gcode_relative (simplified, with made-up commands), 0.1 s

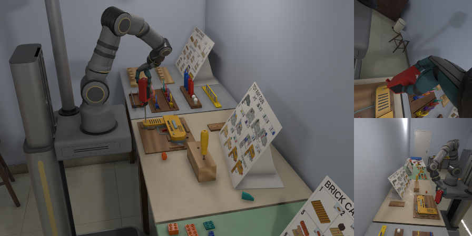R 276 270 235, 0 0 -100, -71 71 0, 36, tips 12 13 105, 19 61 106, 5 61 105. Base. Camera 91 -1343 901, 18 87 -46, 98 -21 -1

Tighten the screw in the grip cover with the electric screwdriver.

G91 G1 X0.1 Y0.2 Z-2.3 A0.0 B0.0 C0.0 S20.8
